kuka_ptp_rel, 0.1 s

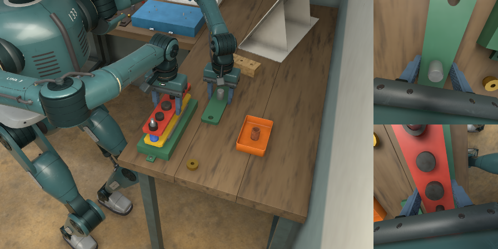R joints 96 -5 -95 85 -83 85 -13, 375 117 89, -1 0 -100, -98 -22 1, 58. L joints 103 60 -120 103 -88 71 -37, 444 321 13, 0 1 -100, -98 -21 0, 58. Torso joints 318. Base. Camera 845 -474 765, -40 59 -70, 84 55 -2

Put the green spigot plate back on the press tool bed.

R: PTP_REL {A1 -0.17, A2 -0.15, A3 -0.21, A4 -0.21, A5 -0.11, A6 -0.07, A7 0.06}
R: GRIP(75.7)
L: PTP_REL {A1 -0.05, A2 -0.03, A3 0.00, A4 -0.09, A5 0.03, A6 -0.03, A7 -0.07}
L: GRIP(46.4)
